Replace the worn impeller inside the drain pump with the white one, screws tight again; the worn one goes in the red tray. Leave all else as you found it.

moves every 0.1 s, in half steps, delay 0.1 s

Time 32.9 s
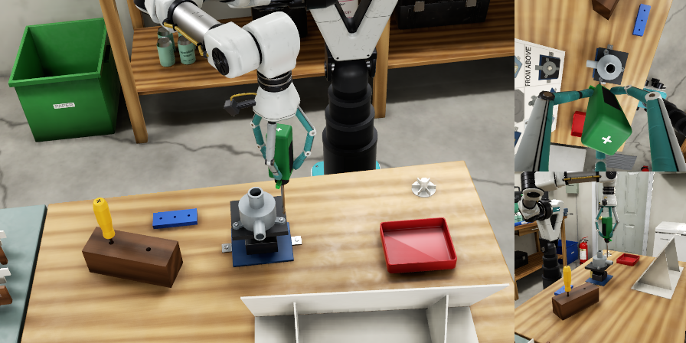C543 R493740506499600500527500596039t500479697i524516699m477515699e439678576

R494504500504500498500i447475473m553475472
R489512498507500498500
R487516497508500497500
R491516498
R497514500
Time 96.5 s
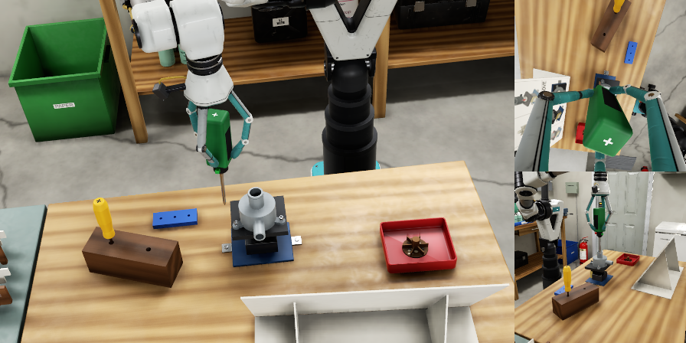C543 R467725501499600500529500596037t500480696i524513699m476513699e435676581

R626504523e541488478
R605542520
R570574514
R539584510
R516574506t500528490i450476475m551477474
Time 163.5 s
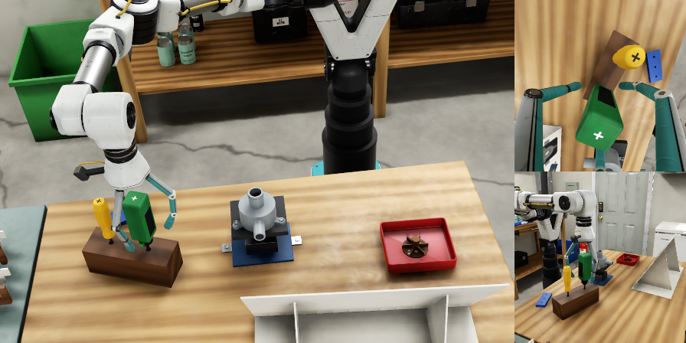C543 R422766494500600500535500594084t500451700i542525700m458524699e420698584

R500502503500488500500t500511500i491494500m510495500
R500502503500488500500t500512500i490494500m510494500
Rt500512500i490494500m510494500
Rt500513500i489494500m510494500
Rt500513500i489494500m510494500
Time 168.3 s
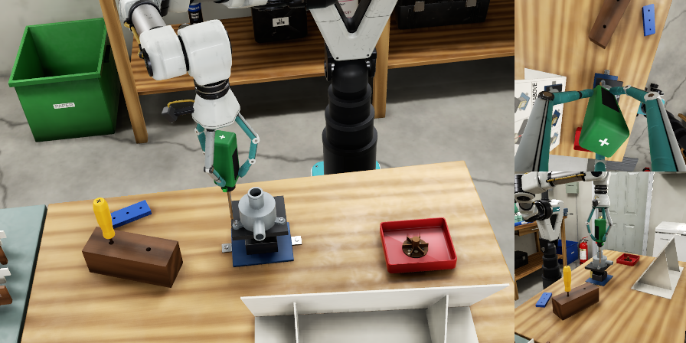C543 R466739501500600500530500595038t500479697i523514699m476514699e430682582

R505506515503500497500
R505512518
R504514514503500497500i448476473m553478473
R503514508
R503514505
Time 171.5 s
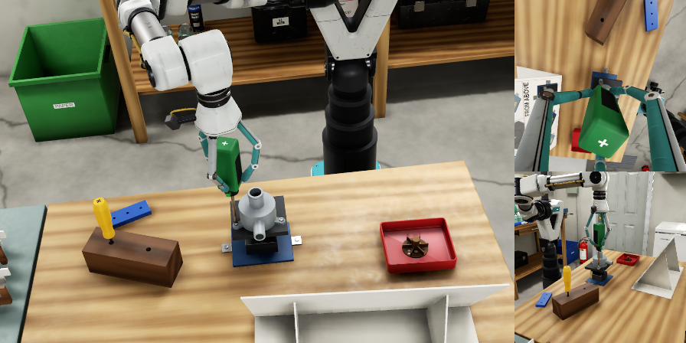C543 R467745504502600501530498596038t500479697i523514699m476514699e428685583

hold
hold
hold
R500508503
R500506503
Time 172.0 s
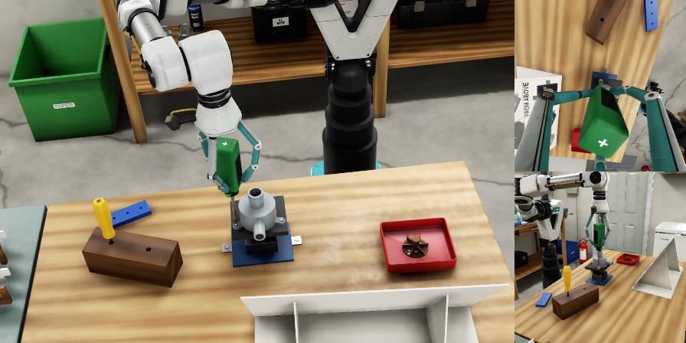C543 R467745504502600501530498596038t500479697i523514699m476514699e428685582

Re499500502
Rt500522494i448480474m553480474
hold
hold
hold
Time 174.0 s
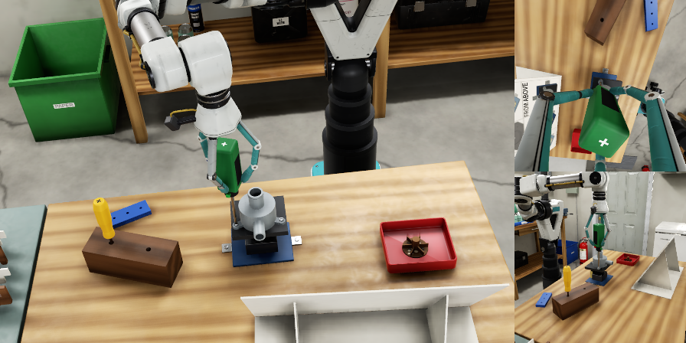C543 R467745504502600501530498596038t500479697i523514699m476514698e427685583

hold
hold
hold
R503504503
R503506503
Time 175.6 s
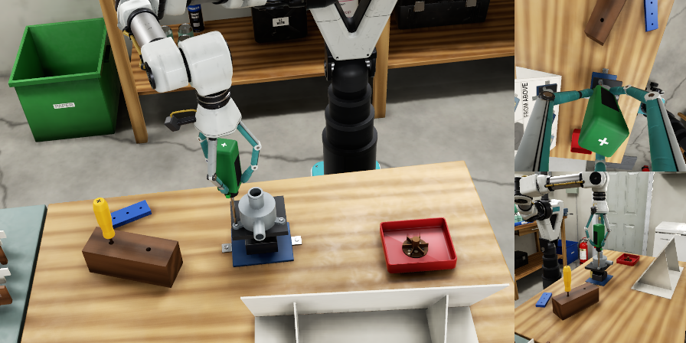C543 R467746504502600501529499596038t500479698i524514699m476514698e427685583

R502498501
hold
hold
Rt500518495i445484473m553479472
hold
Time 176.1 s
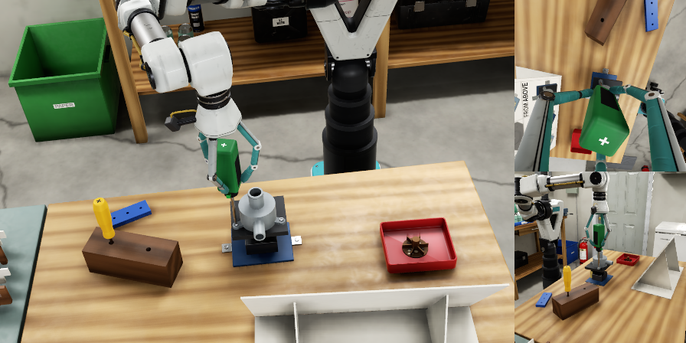C543 R467745503502600501529498596038t500479698i525513699m477516698e427685583

R502498504500506500500
R502498504500522500500i444485473m551478474
R500498506501536498500
R500498506501546498500m552477473
R500498506501544498500
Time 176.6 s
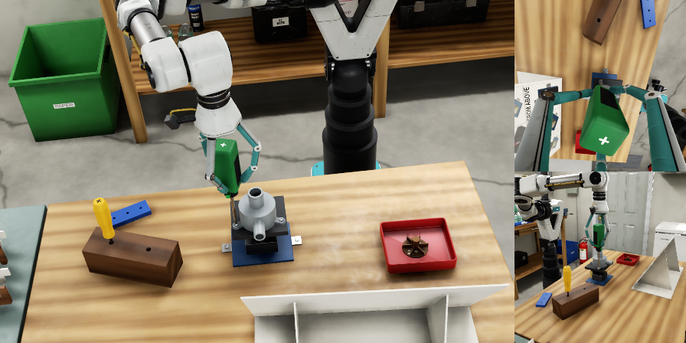C543 R467745504502600501538499593038t500479698i525513699m477516698e427685583

R502498504500530500500
Rt500519495i443487473m552475472
Rm552473471
hold
hold
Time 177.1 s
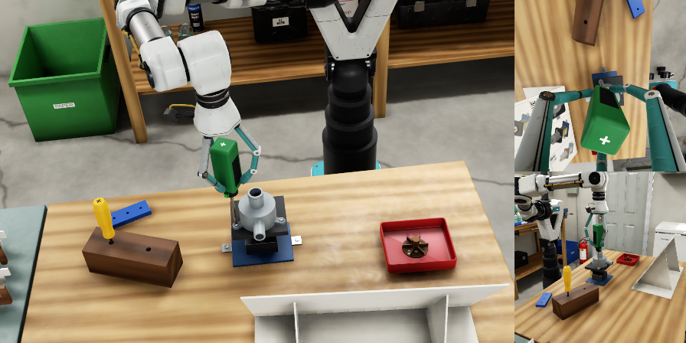C543 R467745504502600500554499584038t500479698i526511699m479517698e427685584

R502496504501492498500i442488473m550473472
R503494503501480498500
R503492503500470500500e504496498
R504490501500468500500e507496495
Rt501520494m550476474
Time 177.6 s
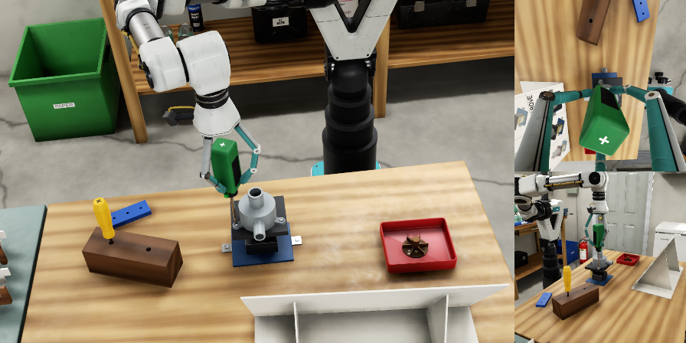C543 R466745504502600501544499590038t500479698i524514699m477514698e427685584

R505490504503488500500i443484472m551478474
Ri443482471
hold
R505492504500500500500i445481471m553480473
hold
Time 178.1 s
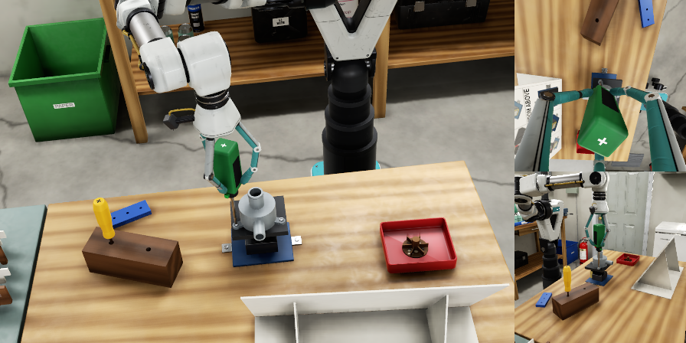C543 R467745504502600502537498593038t500478698i522515699m474512698e427684583

Rm554481473
R503492503500496500500
R503492503500490500500
R503492503501486498500t500519494i446481472m554482473
Ri448481474
Ri449480474m556484473
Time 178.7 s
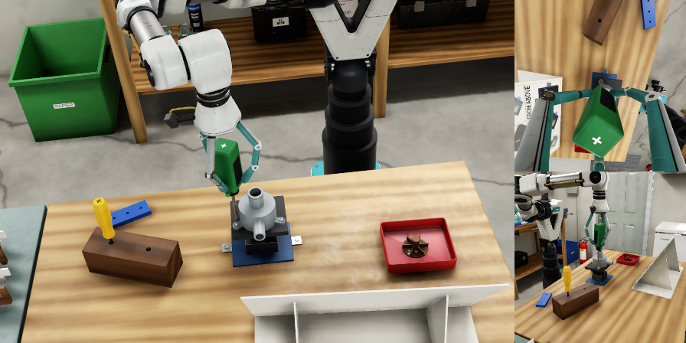C543 R467744504502600501533498595038t500479698i521516698m473511698e428684583

hold
Ri448479473
hold
R502496504i449479474m557485473
R502492504
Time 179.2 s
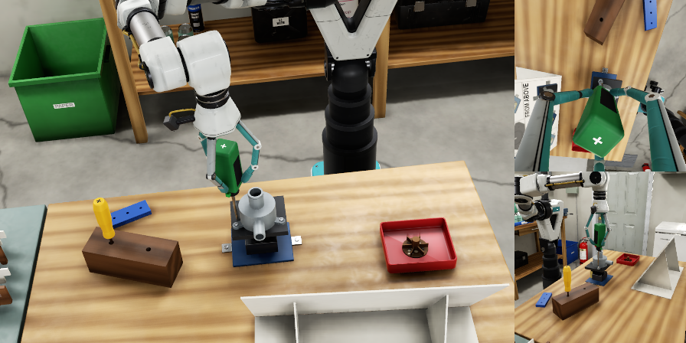C543 R467745503502600502531498595038t500478698i521516698m474512698e428684583

R502486504499500502500
R503480503i449479474
R502478504
R494474516
R484474531
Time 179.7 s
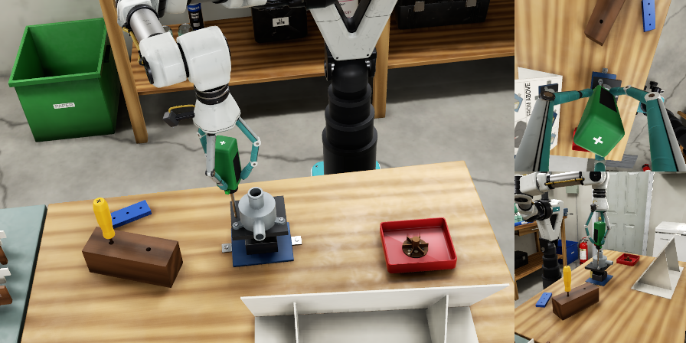C543 R467742504502600501531498595038t500478698i523514698m475513698e428683583

R485478553
R493486571
R514492578500498500500
R535494576
R556496560
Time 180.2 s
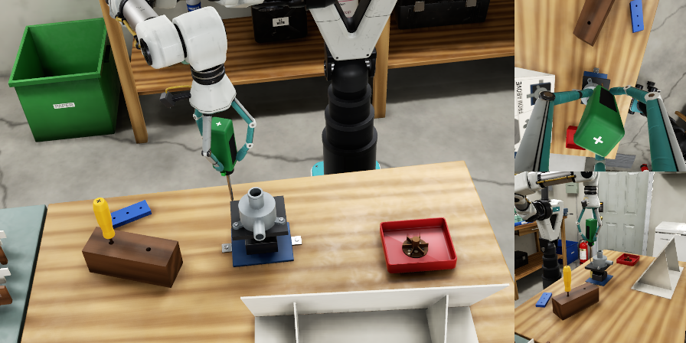C543 R465740515502600501530499595038t500478698i523514698m475513698e421683590

R569500545e504490501
R565504526
R553506512
R534504503
R517500502501500498500
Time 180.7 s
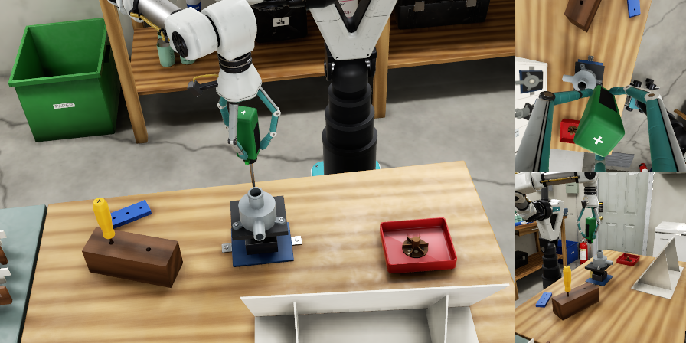C543 R477741522501600501530499595038t500478698i523514698m475514698e422682591

hold
hold
R500502503494500500500
R497508503490500502500
R497512503490500502500
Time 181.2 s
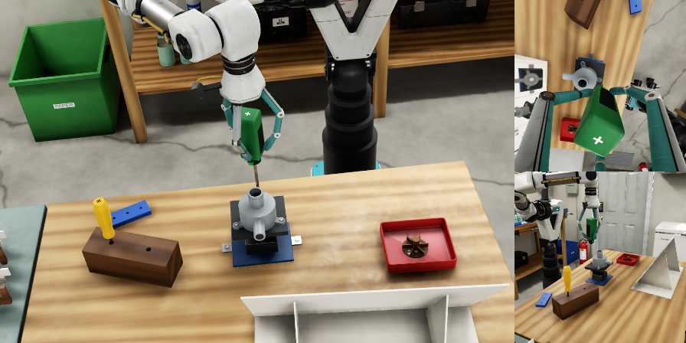C543 R478742522502600500530499595038t500478698i523514698m475514698e422682590

R497512503492500501500
R500512503
R503510503
R503508503499500502500
hold
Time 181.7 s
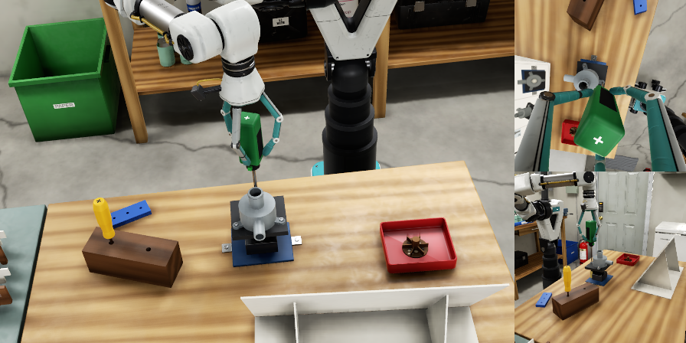C543 R477745521501600496530504595038t500478698i523514698m475514698e420683592

R502502504
hold
hold
hold
hold
R503498503500516500500
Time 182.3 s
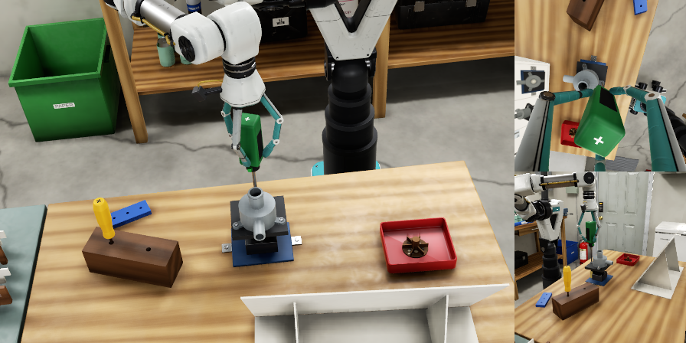C543 R477745522501600496530504595038t500478698i523514698m475514698e420684592

R503500503500528500500i448481475m555484474
R503500503500528500500
hold
hold
hold
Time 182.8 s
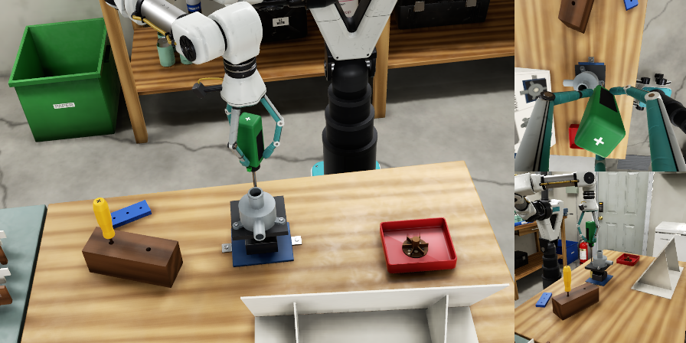C543 R477745522500600496542504591038t500479698i523514698m475514698e420683592

hold
R500500503500516500500
R502500504500530500500
R502500504500528500500
R502500504500518500500
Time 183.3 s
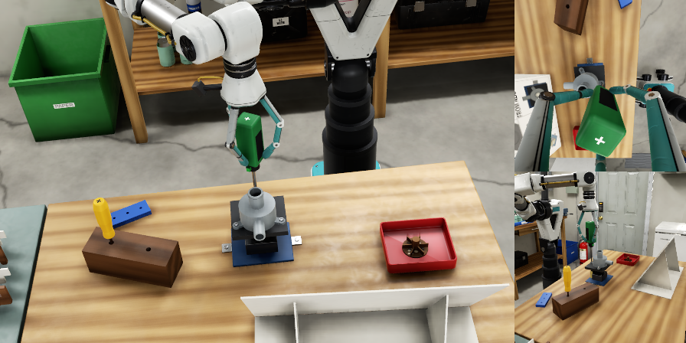C543 R477746522500600496551504586038t500479698i525512698m477516698e420683592

Rt500518495i445485475m554479473
hold
R502498501i444487474m552477473
hold
Ri441489474m551473472
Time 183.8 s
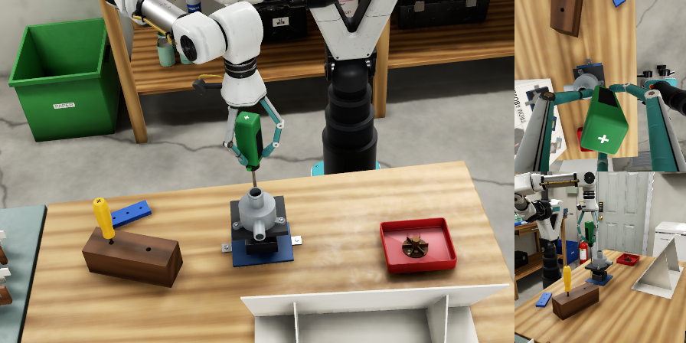C543 R477746522500600496555504583039t500480698i528509698m482520697e420683592

R500498503500500500500i439492474m549468472
R500496503500492500500t500517495i438494473m546466472
R500494503500484500500t500518494i437494473m544467473
R502494501500476500500m544468474
R502492501500472500500e499500502
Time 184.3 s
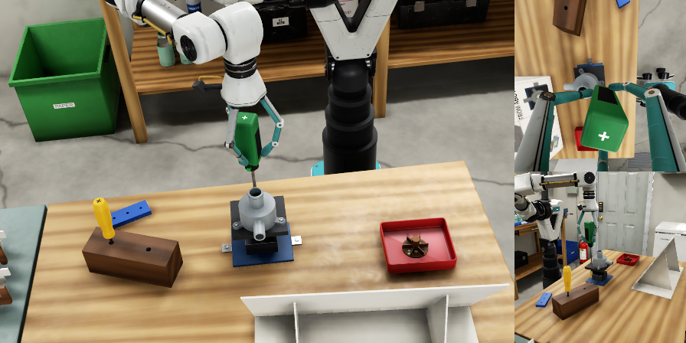C543 R477745522500600496550504587038t500479698i529509699m482519697e420683592

R503492503500472500500t501520494m544470476
R503490503500474500500
R504490501500482500500
hold
Rt501521493i443487473m549474474
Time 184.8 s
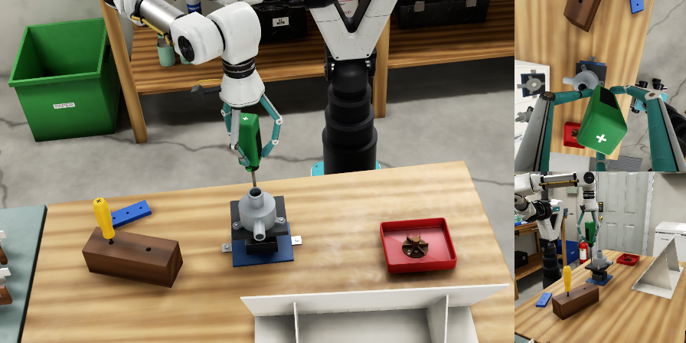C543 R477745521501600496533504594038t500479698i525514699m477514698e420683592

hold
R505492504
Ri442486473m550475474
R505492504500496500500
R503492503500490500500
R503492503500488500500i444487474m549476475
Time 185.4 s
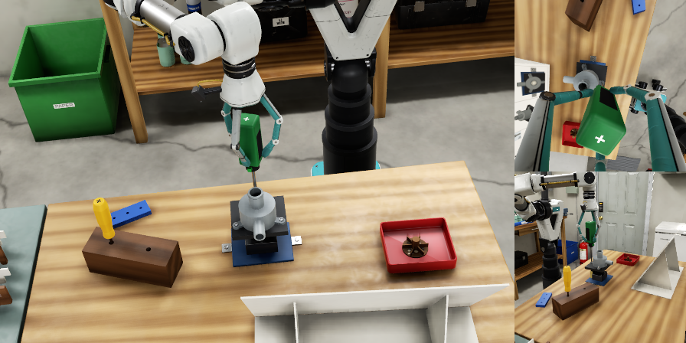C543 R477745521501600496531504595038t500479698i524514699m476514698e420683592

hold
R503492503500496500500t501520493i444484472m551477474
Rt501520494i443483472m552477474
hold
Ri445483473m552479474
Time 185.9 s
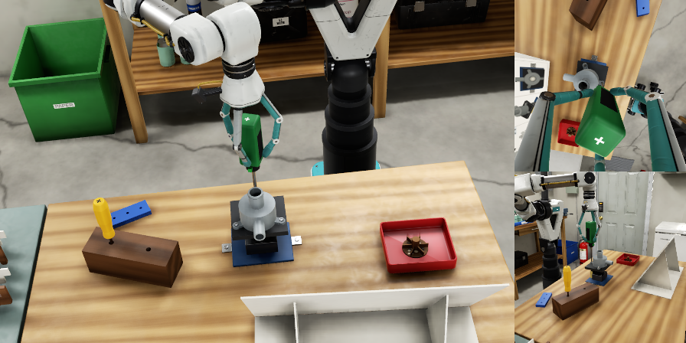C543 R477745521501600496526503597038t500479698i522515698m475513698e420684592

R505492504500500500500i446484474
R503492503500494500500
R503492503500486500500i445483473
hold
Ri445480472m554481474
hold
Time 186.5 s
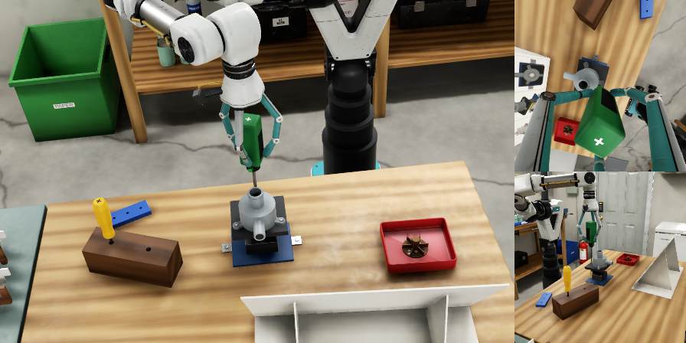C543 R477745521501600496520503598038t500479698i521517698m473512698e420684592

Rt500519494i447479473m555482474
hold
Ri448479473m556483474
hold
hold
Ri448478474m556484474
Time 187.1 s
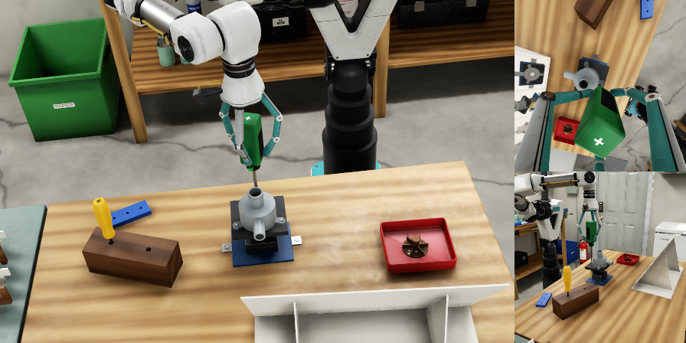C543 R477745521501600496519503598038t500479698i521516698m473512698e420684592

hold
Ri449478474m557485474
hold
hold
R503492503i449480475m556484474
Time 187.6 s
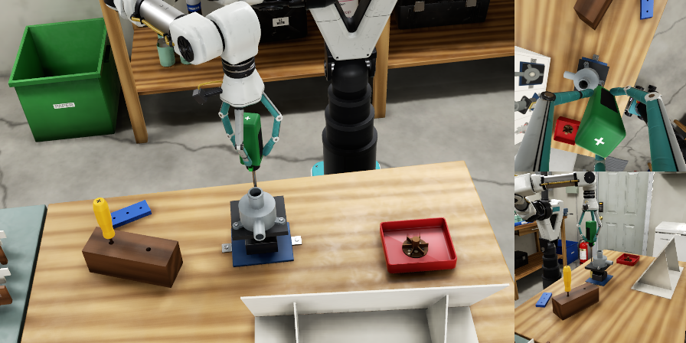C543 R477745521501600496520503598038t500479698i522515698m475514698e420684592

R503488503
R503482503
R500476503
R500462503
R494448500
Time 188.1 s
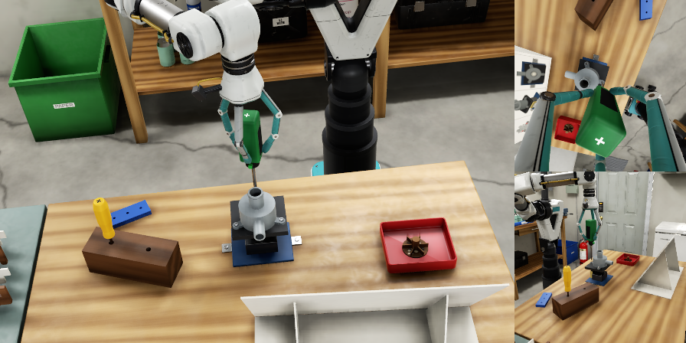C543 R477742521501600496520503598038t500479698i523515698m475514698e420683592

R475436489
R447434475499502502500e503484508
R417456461500504500500e495498509
R393484452500506500500e489512506
R383508445e487520502
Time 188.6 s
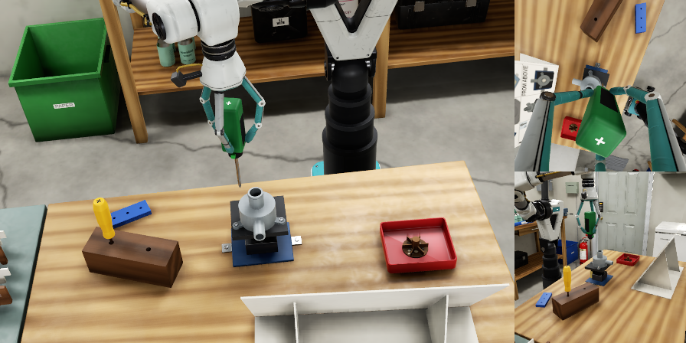C543 R468732516501600496521503598038t500480698i523514698m475515698e421680593

R377520443499504502500e490524496
R379522444499504502500e495520493
R379522444499504502500
R379522444499504502500
R380524445499504502500
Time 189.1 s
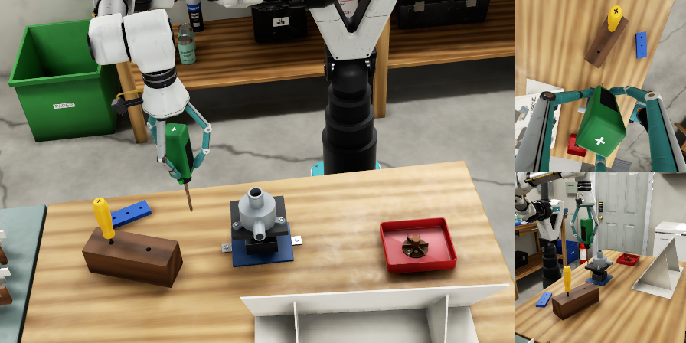C543 R442736504502600497524503597038t500479698i523514698m475515698e420684592

R390528449499504502500t500518494i448482475
R407534458497504503500
R437540471
R467538487
R489524498499502502500
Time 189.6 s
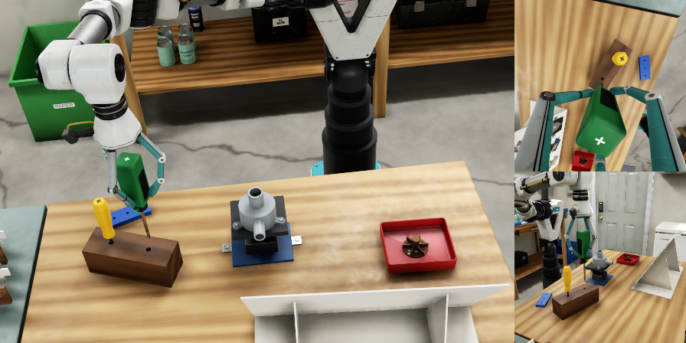C543 R422744494501600496526503596038t500479698i523514698m475515698e422689586

R499510502
R503500503
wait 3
Rt500517495i447483475
hold
R505494504
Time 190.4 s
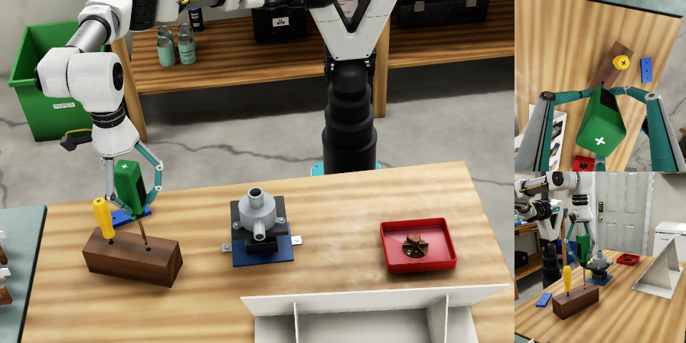C543 R421747494501600496527504596038t500479698i523514698m475515698e422691586

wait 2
R505506504500502500500
R505518504502504501500
R505526504
R505526504
R503526505500502500500
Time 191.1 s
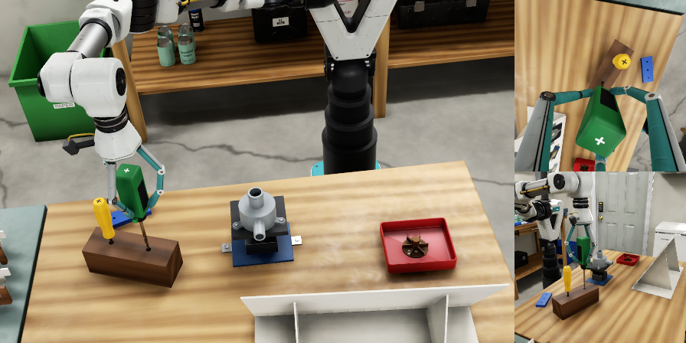C543 R421750494500600497528503596038t500479698i523514698m475515698e421692586

R502528504
R502540504
R503552503
R502556504
R502550504
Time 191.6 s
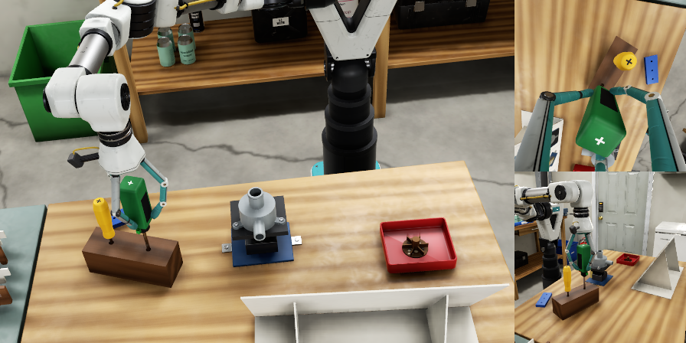C543 R421759494501600497529503596038t500479698i523514698m475515698e419695587

R503536503
R503526503
hold
hold
hold
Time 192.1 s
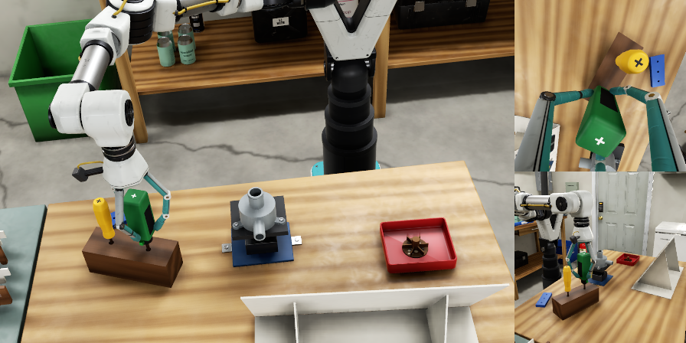C543 R421767494501600497529503596038t500479698i523514698m475515698e418698587

R503496505
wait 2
Rt500509498i472490491m529489491
Rt500499500i500500501m500500501
Ri501500500m499501500
R503492503t500499500i501501500
R503476503t500499500i500501499m500501499e508492494
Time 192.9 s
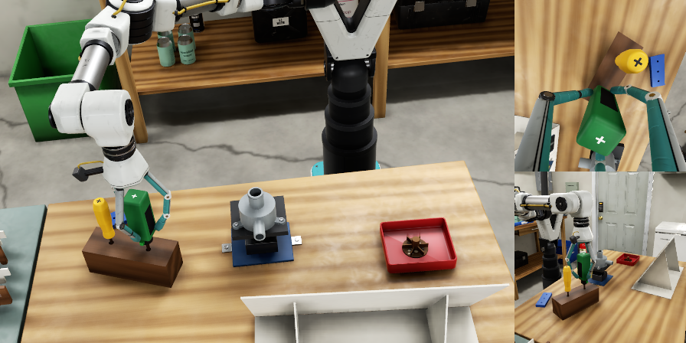C543 R421766494501600496529503596043t500477698i526515699m473516699e418698587

R503454503t500498500i501501500m499501500e512482492
R503422503500496500500t500488500i507504499m493505500e518472492
R502398504500492500500t500482501i513507500m487507500e523464489
R501380508500484500500t500480501i515508500m485508500
R496374520502478501500i509504501m491505501
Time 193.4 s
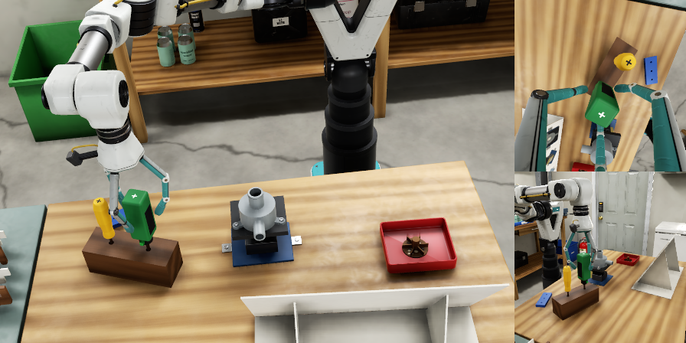C543 R421754494501600496527503596069t500462699i536521699m463522699e420694587

R483388546502472501500t500494500m498501500
R469410574502468501500m501499500
R457450601502468501500t500499500
R449484615502470501500
R448510622502472501500
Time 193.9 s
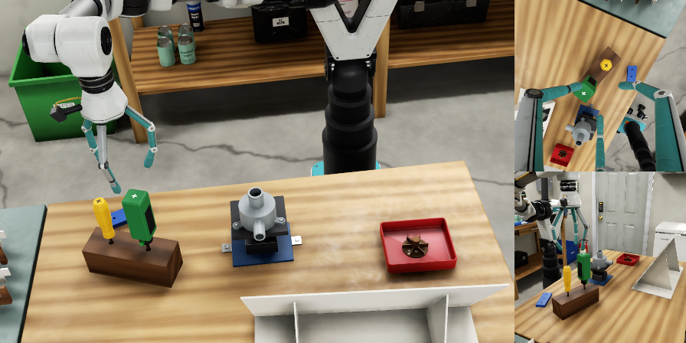C543 R415735507501600497506503600083t500453699i542524700m458524699e417687593

R448524622503474500500
R451536619503474500500e436554600
R455552612504472501500
R463576593504470501500
R471598573504470501500
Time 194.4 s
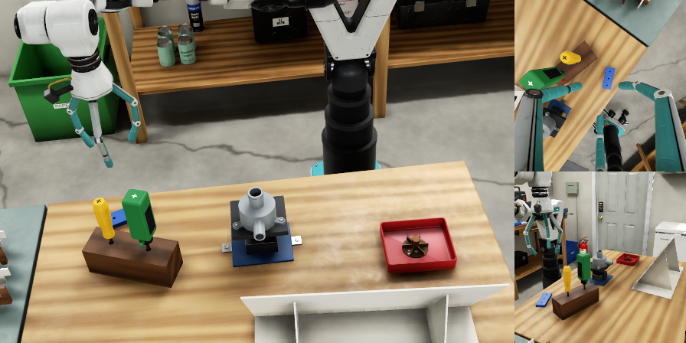C543 R404742531500600498487502599083t500452699i542524700m458524699e402696615

R483616546502472501500
R493626526502474501500
R499632513502474501500
R502632504502474501500
R502626504500476500500
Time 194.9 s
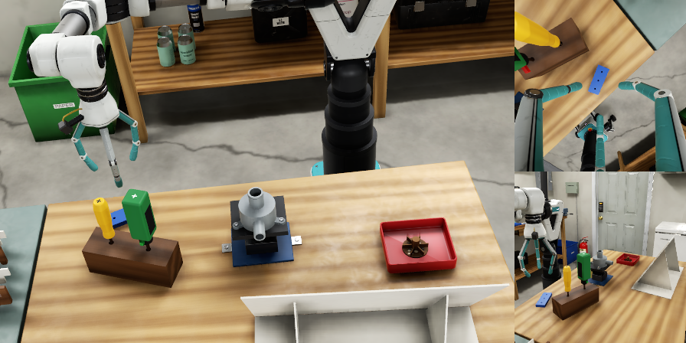C543 R401767538500600500467500594083t500452699i542524700m458524699e397710626

R503612503500480500500
R502588504500486500500
R503562503
R503534503
R503514503498498499500
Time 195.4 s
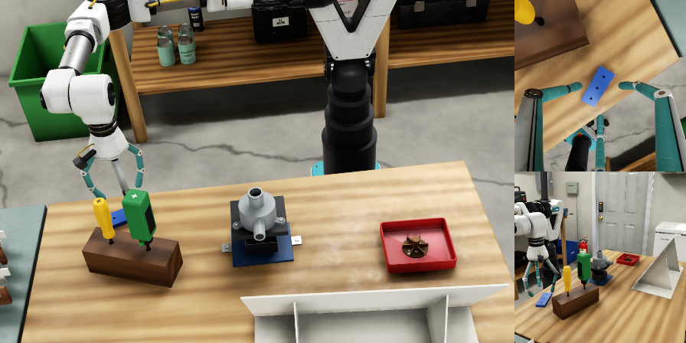C543 R401788538499600500457499590083t500452699i542524700m458524699e396715628

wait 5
R502498501
hold
hold
R499514502
R497528503
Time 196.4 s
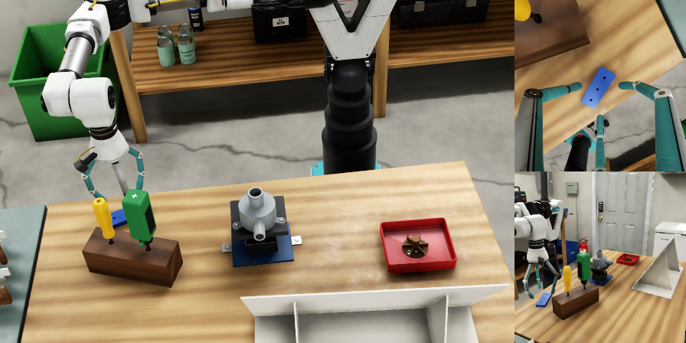C543 R401789538500600500456500590083t500452699i542524700m458524699e396715628

R497536503
R499534502499502502500
R500530503
R502524501
R503516503
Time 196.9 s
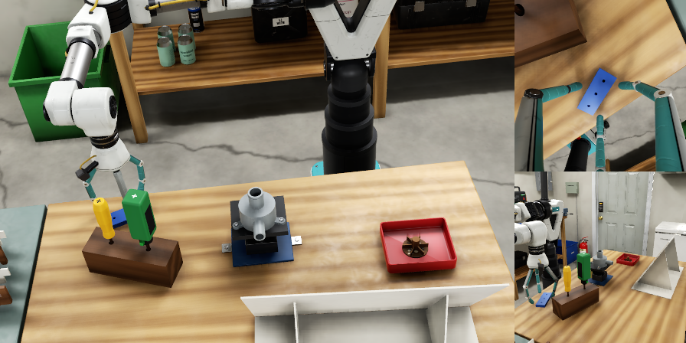C543 R400795538500600500456500590083t500452699i542524700m458524699e396716628

hold
hold
hold
Rt500503500i497499500m502499500
Rt500508500i493496500m507496500
Rt500512500i489494500m510494500
